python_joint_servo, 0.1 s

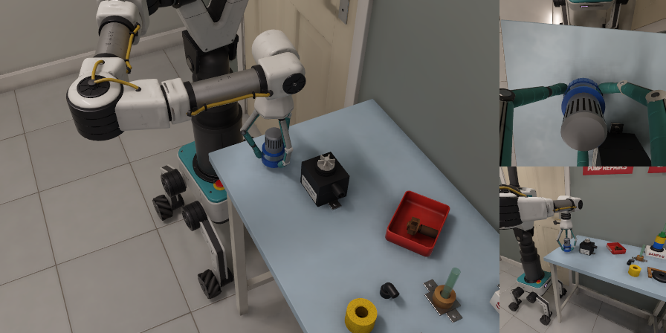R joints 95 36 -90 116 -92 90 -158, 417 -51 34, -1 0 -100, 53 85 0, 52, tips 0 -31 199, 28 17 199, -28 17 199. Torso joints 256. Camera 1184 -535 976, -60 32 -74, 50 86 -3
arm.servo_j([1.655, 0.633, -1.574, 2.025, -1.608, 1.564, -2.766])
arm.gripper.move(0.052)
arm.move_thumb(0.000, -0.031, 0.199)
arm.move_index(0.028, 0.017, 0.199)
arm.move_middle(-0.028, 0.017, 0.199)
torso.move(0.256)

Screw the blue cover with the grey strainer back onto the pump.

arm.servo_j([1.739, 0.621, -1.506, 2.002, -1.497, 1.643, -2.773])
arm.gripper.move(0.037)
arm.move_thumb(0.000, -0.013, 0.195)
arm.move_index(0.003, 0.003, 0.192)
arm.move_middle(-0.004, 0.002, 0.191)
